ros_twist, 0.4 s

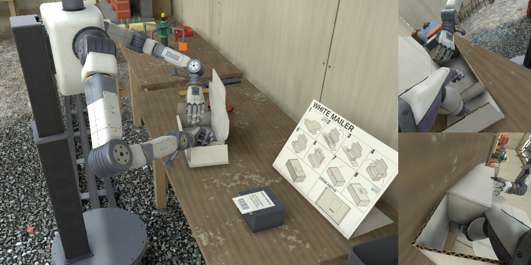R 462 -256 42, 85 -20 -48, 19 98 -8, 0, tips 16 39 124, 22 53 126, 4 50 125, -13 48 122, -28 49 109. L 476 -8 58, -13 3 -99, 32 95 -1, 96, tips 15 12 123, 21 -106 124, 4 -106 125, -13 -107 122, -28 -104 102. Base. Camera -138 -1381 883, 37 77 -52, 90 -43 1

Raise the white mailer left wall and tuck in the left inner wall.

right_twist: {linear: {x: 0.000, y: 0.000, z: 0.000}, angular: {x: 0.00, y: 0.00, z: 0.00}}
right_gripper: {position: 0.000}
right_thumb: {thumb_x: -0.001, thumb_y: -0.002, thumb_z: 0.002}
right_index: {index_x: 0.000, index_y: -0.004, index_z: -0.002}
right_middle: {middle_x: 0.002, middle_y: -0.004, middle_z: -0.001}
right_ring: {ring_x: 0.001, ring_y: -0.003, ring_z: -0.002}
right_little: {little_x: 0.000, little_y: 0.000, little_z: 0.000}
left_twist: {linear: {x: 0.010, y: -0.009, z: 0.098}, angular: {x: -0.12, y: 0.02, z: 0.03}}
left_gripper: {position: 0.096}
left_thumb: {thumb_x: 0.000, thumb_y: 0.000, thumb_z: 0.000}
left_index: {index_x: 0.000, index_y: 0.000, index_z: 0.000}
left_middle: {middle_x: 0.000, middle_y: 0.000, middle_z: 0.000}
left_ring: {ring_x: 0.000, ring_y: 0.000, ring_z: 0.000}
left_little: {little_x: 0.000, little_y: 0.000, little_z: 0.000}
cmd_vel: {linear: {x: 0.000, y: 0.000}, angular: {z: 0.000}}
